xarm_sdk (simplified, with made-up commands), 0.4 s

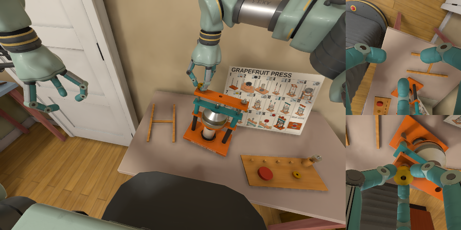R 550 0 300, 0 0 -100, -22 -97 0, 22, tips 0 -19 146, 17 10 145, -16 10 146. L 333 371 339, 1 0 -100, 64 77 0, 50, tips 0 33 133, 28 -16 134, -28 -16 134. Base. Camera 104 18 600, 67 13 -73, 20 -98 0
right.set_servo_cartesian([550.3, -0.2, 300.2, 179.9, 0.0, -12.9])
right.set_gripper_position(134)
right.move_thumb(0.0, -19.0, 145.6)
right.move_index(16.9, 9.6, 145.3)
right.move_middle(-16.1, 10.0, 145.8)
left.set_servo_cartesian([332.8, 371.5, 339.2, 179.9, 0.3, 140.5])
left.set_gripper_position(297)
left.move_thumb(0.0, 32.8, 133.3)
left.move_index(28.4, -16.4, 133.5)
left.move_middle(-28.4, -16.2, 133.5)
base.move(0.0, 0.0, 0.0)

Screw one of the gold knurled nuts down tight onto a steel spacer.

right.set_servo_cartesian([550.1, -0.3, 300.0, 179.8, 0.0, -75.3])
right.set_gripper_position(44)
right.move_thumb(0.0, -10.1, 141.7)
right.move_index(6.0, 3.6, 140.3)
right.move_middle(-5.1, 2.0, 139.8)
left.set_servo_cartesian([332.8, 371.5, 339.2, 179.9, 0.4, 140.5])
left.move_thumb(0.0, 32.9, 133.3)
left.move_index(28.7, -16.4, 133.6)
left.move_middle(-28.0, -16.5, 133.6)
base.move(-0.1, 0.2, 0.0)
